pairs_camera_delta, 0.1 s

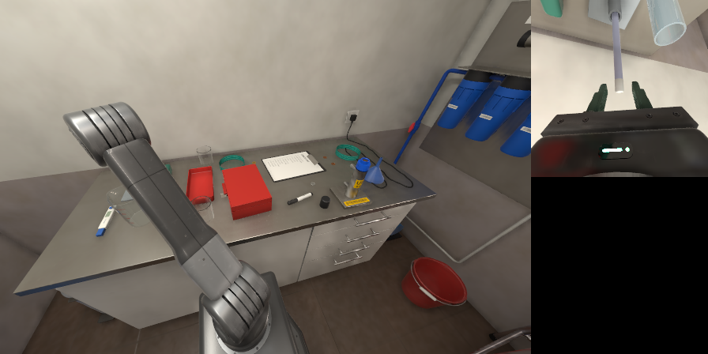R -645 -151 791, -49 19 85, -74 43 -52, 44. Base. Camera 610, 0 -77 -64

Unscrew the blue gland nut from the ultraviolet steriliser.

position x=+0 y=+0 z=+0 | base forward=+0 left=+0 turn_left=+0.0
